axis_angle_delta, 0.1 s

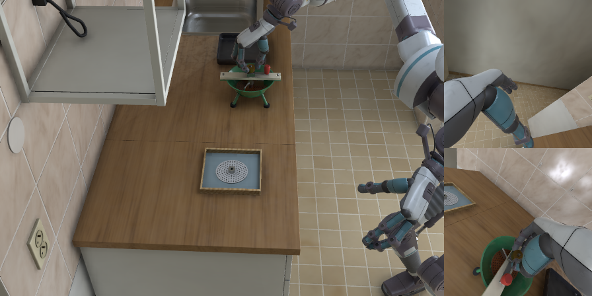R 540 -577 130, 0 1 -100, 96 -27 0, 19, tips 21 37 152, 35 76 154, 8 77 154. L 622 199 219, 67 -46 -59, -45 -88 17, 119, tips 21 14 152, 30 -130 154, 6 -130 154. Base. Camera 1248 832 1216, -28 -67 -68, -91 41 -3

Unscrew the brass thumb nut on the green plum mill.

right position: 0.1 -0.1 0.1; rotation: 0.86 -0.11 -0.50 0.6; gripper: 1.8; thumb: 0.1 -0.1 0.0; index: -0.1 0.1 0.0; middle: 0.1 0.0 0.0
left position: 0.0 0.0 0.0; index: 0.0 0.0 0.0; middle: 0.0 0.0 0.0
base: 0.0 0.0 0.0
